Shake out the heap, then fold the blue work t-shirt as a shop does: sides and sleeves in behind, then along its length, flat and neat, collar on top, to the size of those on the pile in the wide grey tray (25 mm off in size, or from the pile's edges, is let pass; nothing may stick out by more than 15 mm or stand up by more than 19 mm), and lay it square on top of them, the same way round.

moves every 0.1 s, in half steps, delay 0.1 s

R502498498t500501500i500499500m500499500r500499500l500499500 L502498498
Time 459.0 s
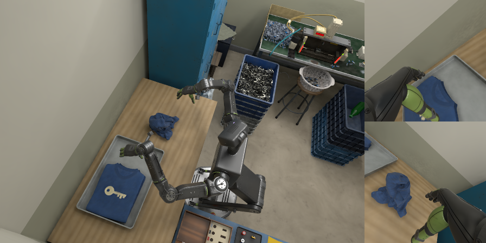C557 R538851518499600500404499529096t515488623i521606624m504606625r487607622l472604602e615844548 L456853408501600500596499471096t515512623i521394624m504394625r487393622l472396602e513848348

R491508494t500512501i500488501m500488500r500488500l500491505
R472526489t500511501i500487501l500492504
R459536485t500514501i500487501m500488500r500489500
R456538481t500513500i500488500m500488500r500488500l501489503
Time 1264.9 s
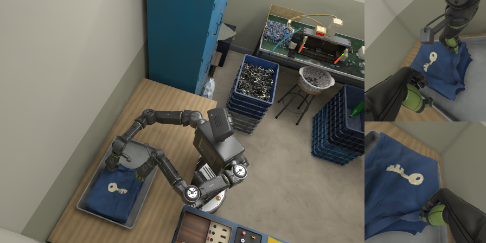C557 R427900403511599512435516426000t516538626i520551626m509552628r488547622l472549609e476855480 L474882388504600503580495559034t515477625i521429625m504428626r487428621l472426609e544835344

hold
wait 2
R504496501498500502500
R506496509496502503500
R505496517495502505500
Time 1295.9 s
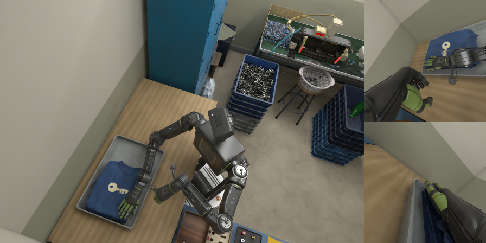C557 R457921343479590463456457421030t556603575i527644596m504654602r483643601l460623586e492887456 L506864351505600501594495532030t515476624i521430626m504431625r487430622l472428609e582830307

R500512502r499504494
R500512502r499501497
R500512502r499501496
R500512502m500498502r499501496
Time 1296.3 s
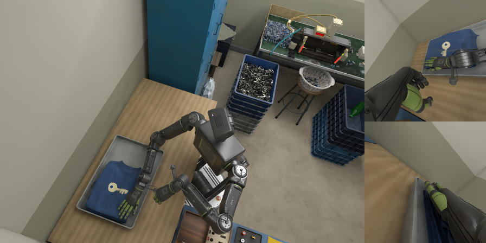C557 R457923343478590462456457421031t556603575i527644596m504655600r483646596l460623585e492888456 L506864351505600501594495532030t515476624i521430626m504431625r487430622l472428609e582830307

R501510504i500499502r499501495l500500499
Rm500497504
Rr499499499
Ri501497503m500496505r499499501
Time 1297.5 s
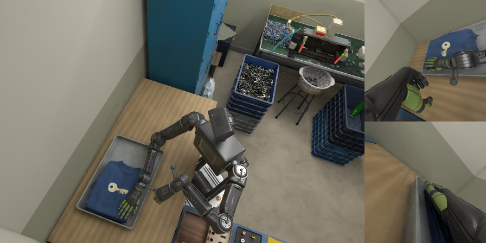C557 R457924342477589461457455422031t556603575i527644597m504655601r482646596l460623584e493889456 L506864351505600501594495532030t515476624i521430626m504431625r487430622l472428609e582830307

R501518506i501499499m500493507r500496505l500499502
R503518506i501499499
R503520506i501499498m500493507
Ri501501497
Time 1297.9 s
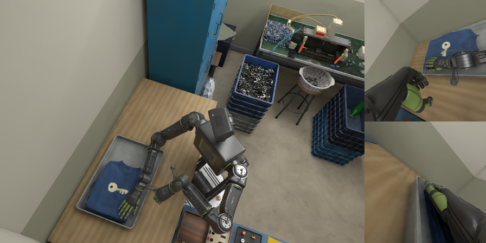C557 R457924342477589461457454422032t556603575i527645595m504654600r482646597l460623585e494890456 L506864351505600501594495532030t515476624i521430626m504431625r487430622l472428609e582830307

Ri502501497
Ri501499500m500492508
Ri501497502m500492509r500495505
Ri500497503m500491509
Ri500497503m500491510r500495506
Ri499497504
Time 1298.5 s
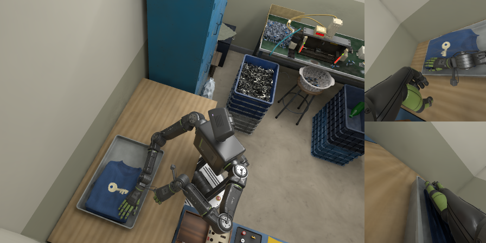C557 R457924342477589461457454422031t556603575i528644593m504654600r482646596l460623585e494890455 L506864351505600501594495532030t515476624i521430626m504431625r487430622l472428609e582830307

R503510506r500495506l500498501
R503498506i499497504m500491510r500494506
R501490504i499497505m501491509
R501484504i499497505
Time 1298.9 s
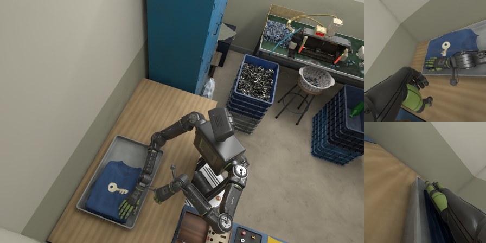C557 R457923342477589461457455422029t556603575i527642596m504652603r482643599l460621586e493889456 L505864350505600501594495532030t515476624i521430626m504431625r487430622l472428609e582830307

R501476506l500501500
R501468504i500501500m500496504r500499501
R500462502i500503497m500498502r500502498l500501499
R502460502500500498500m499502498r500504496
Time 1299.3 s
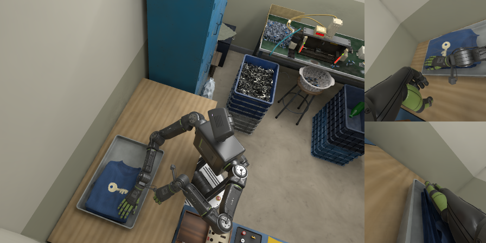C557 R457917343479590463456457421026t556603575i526641599m505646609r482640602l460622586e491886456 L505864351505600501594495532030t515476624i521430626m504431625r487430622l472428609e582830307

R502470502m499506494r500504496
R502484502m499506493
Rm500505495
hold
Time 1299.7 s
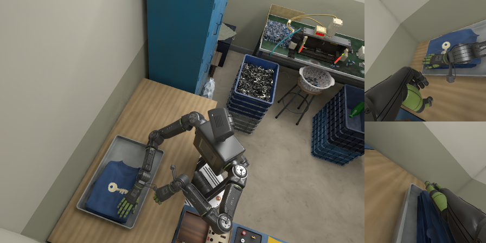C557 R457913343479591463456458421029t556603575i527643597m504652603r482645598l460623585e490885456 L505864351505600501594495532030t515476624i521430626m504431625r487430622l472428609e582830307

hold
R509494529
R522486565500498500500
R528482590
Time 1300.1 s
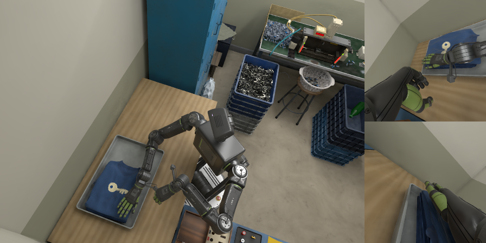C557 R458912347479591463456458421030t556603575i526643597m504654602r482645598l460623585e489886463 L505864350505600502594495532030t515476624i521430626m504431625r487430622l472428609e582830307

R529482594500498500500e495494594
R529488594500496500500
R531498592
R530504590
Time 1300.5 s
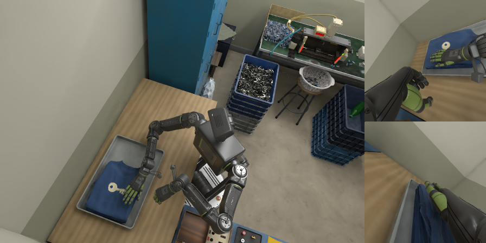C557 R464909367479590462458457420030t556603575i526643597m504654602r482645598l460623585e489885484 L505864351505600501594495532030t515476624i521430626m504431625r487430622l472428609e582830307

R530504590502498498500
R522502563
R509500527500498500500
R503500504
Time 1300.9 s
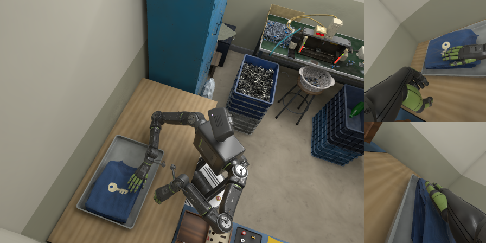C557 R469910383480590462458457420030t556603575i526643597m504654602r482645598l460623585e492882497 L505864351505600501594495532030t515476624i521430626m504431625r487430622l472428609e582830307

hold
hold
hold
hold
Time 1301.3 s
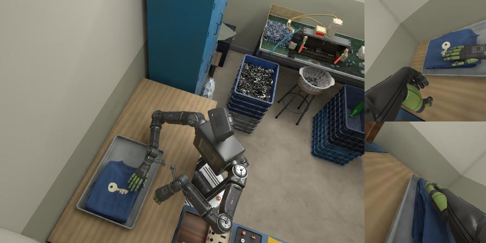C557 R469911383480590462458457420030t556603575i526643597m504654602r482645598l460623585e492882497 L505864351505600501594494532030t515476624i521430626m504431625r487430622l472428609e582830307

hold
R504498499
hold
hold
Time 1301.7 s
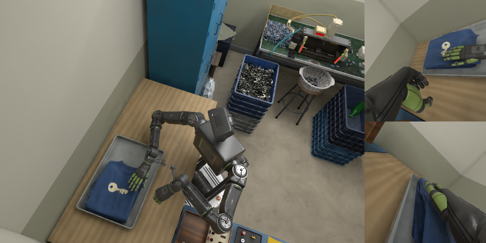C557 R469911383480590462458457420030t556603575i526643597m504654602r482645598l460623585e492882497 L505864351505600501594495532030t515476624i521430626m504431625r487430622l472428609e582830307

hold
R502500502
R502506502
R500510500
R502510500
R502510502
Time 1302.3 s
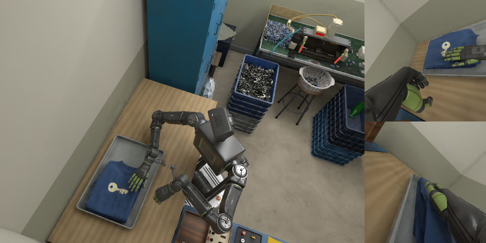C557 R469912383480590462459457420030t556603575i526643597m504654602r482645598l460623585e493883497 L505864351505600501594495532030t515476624i521430626m504431625r487430622l472428609e582830307

R502510502
R500508500
R500508500
R502510502
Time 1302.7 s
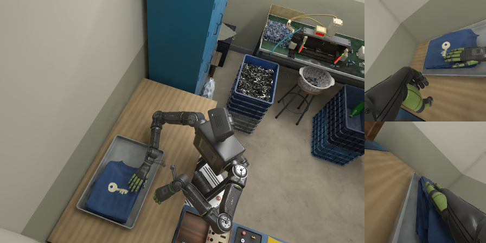C557 R469915383480590462458457420030t556603575i526643597m504654602r482645598l460623585e493884497 L505864351505600501594495532030t515476624i521430626m504431625r487430622l472428609e582830307

R502510502
R502510500
R502510500
R502508502
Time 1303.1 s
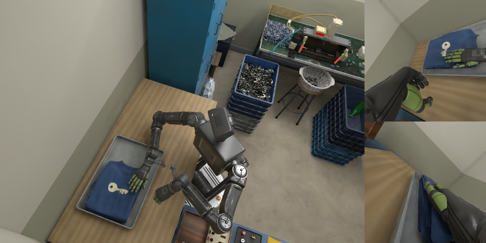C557 R469917383481590462458457420030t556603575i526643597m504654602r482645598l460623585e494886497 L505864351505600501594495532030t515476624i521430626m504431625r487430622l472428609e582830307

R502508502
R502508500
R502510500
R502510500
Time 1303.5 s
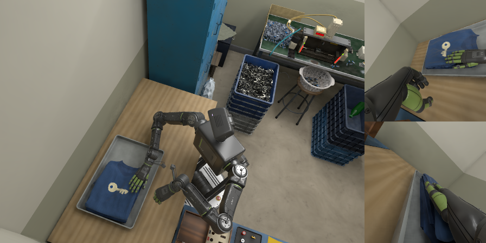C557 R469920383480590462458457420030t556603575i526643597m504654602r482645598l460623585e495887497 L505864351505600501594495532030t515476624i521430626m504431625r487430622l472428609e582830307

R502510500502500500500
R500510502
R500510502
R502510502m500499501
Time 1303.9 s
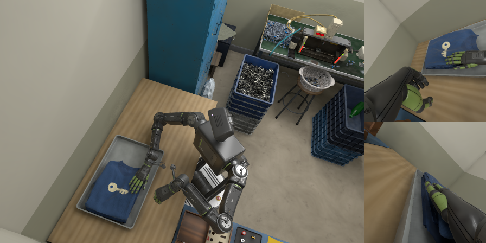C557 R469922383480591463459458419031t556603575i527643597m504654601r482645597l460623585e496887497 L505864351505600501594495532030t515476624i521430626m504431625r487430622l472428609e582830307

R502508500
Rm500498502
Rm500497503
R502504502r500498502l500500501
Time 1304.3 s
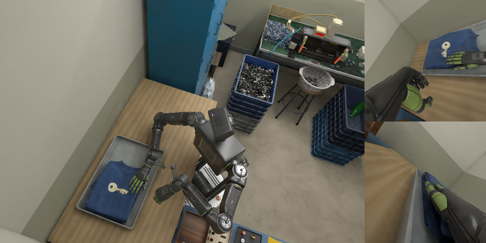C557 R469923383480590462459457420031t556603575i527644596m504655600r482646596l460623584e496888497 L505864351505600501594495532030t515476624i521430626m504431625r487430622l472428609e582830307

hold
R502508502i500499501m500497503l501499502
R502510502m500497504
R502512502
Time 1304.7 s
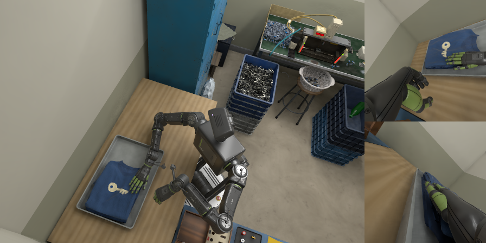C557 R469923383480590461459456420031t556603575i527644596m504655600r482646596l460623585e496888497 L505864351505600501594495532030t515476624i521430626m504431625r487430622l472428609e582830307

R502512502i500499501m501496505r501497503
R502514502l500499500
R502514502m501495505l500499500
R503514504m500495506l500499500
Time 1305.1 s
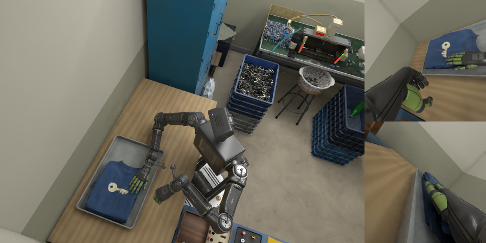C557 R468924382479589461459455420031t556603575i527644596m504655600r482646596l460623586e497889497 L505864351505600501594495532030t515476624i521430626m504431625r487430622l472428609e582830307

R503516504r501497504l500499500
Ri500498502m500494506l500499500
R503516504r501496505l500498500
R505518503m500494506l500499499
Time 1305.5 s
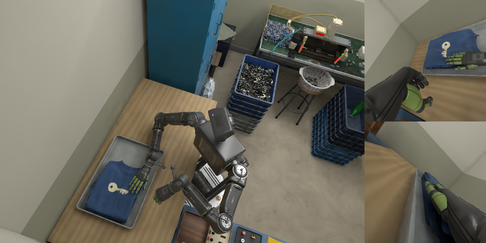C557 R468924382478589460460455420031t556603575i527644596m504654600r482646596l460623585e497889497 L506864351505600501594495532030t515476624i521430626m504431625r487430622l472428609e582830307

R505518503m500494507l500500497
Rm501493508l500501497
Ri499498503r501495505l500499500
R503516504r501495506
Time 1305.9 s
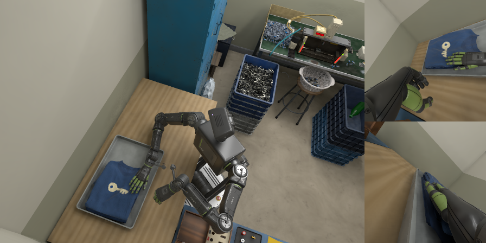C557 R468924382478589460460455421031t556603575i527644596m504655600r482646596l460624582e497889497 L505864351505600501594495532030t515476624i521430626m504431625r487430622l472428609e582830307

Rm501492509l500499502
Rr501494506l500499502
R503510504m501491509r501494506l500499503
R503500504m501491509r501494506l500498504
R503490504l500498504
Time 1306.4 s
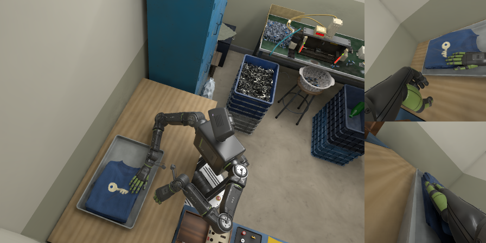C557 R468923382479589460460455421030t556603575i527643597m504653602r482645597l460623584e497889497 L505864351505600501594495532030t515476624i521430626m504431625r487430622l472428609e582830307

R503482504505500495500i499498502m501493508l500499502
R503476504
R503468504i500501499m500496504r500499502l500501499
R502462502i501502498m500499501r500501500
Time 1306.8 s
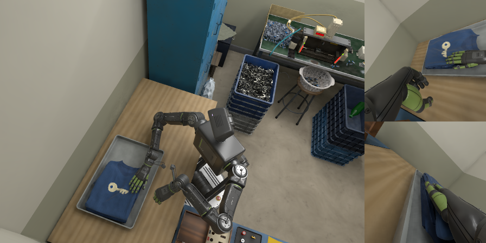C557 R469919383480590462459457420026t556603575i526641599m505648608r483640602l460622586e495886498 L505864351505600501594495532030t515476624i521430626m504431625r487430622l472428609e582830307

R502460500i501502498m500502498r499504496
R502470500m500506494
R502484500m499505494
Rm499504495r500501498
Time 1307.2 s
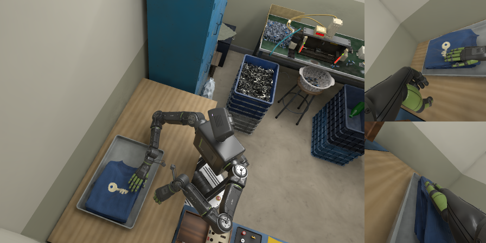C557 R469913383481591463459458419029t556603575i527643597m505651605r482644599l460623585e493884497 L505864351505600501594495532030t515476624i521430626m504431625r487430622l472428609e582830307

hold
Rm500501499
hold
R496482503502502500500
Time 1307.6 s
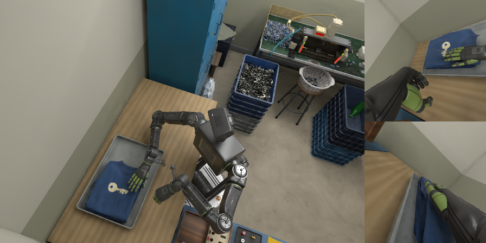C557 R469913383481591463459458419030t556603575i527643597m504653602r482645597l460623585e493883497 L505864351505600501594495532030t515476624i521430626m504431625r487430622l472428609e582830307

R483448505506506497500
R473420507509508494500
R471410507509508494500
R462420513511510494500
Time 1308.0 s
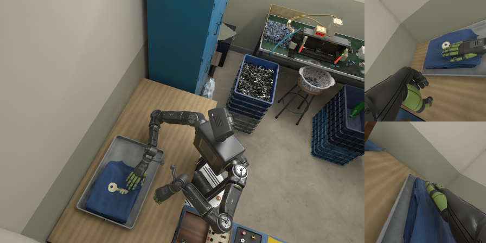C557 R464901384482593468454463419030t556603575i527643597m504653602r482645597l460623585e487876495 L505864351505600501594495532030t515476624i521430626m504431625r487430622l472428609e582830307

R437438522511510494500
R417452527513510492500
R410456530512510490500
R412456530513508492500
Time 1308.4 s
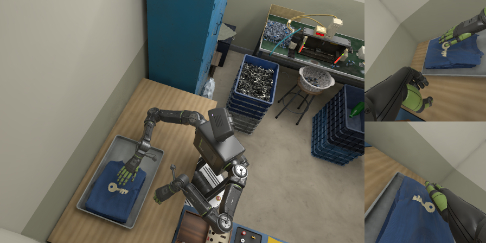C557 R450889389486596478446473420030t556603575i527643597m504653602r482645597l460623585e482866492 L505864351505600501594495532030t515476624i521430626m504431625r487430622l472428609e582830307

R412454530513510492500
R412454530513510492500
R412456528511510492500
R412456528511510492500e482456458
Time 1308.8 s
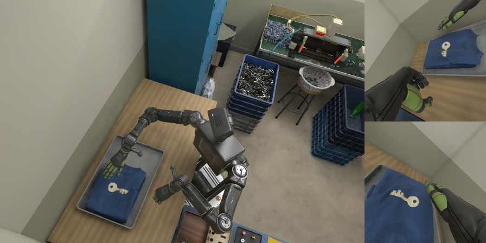C557 R430879396491599488440485422030t556603575i527643597m504653602r482645597l460623585e478858486 L505864351505600501594495532030t515476624i521430626m504431625r487430622l472428609e582830307

R412456530513510492500
R429464525511508494500
R466482512
hold
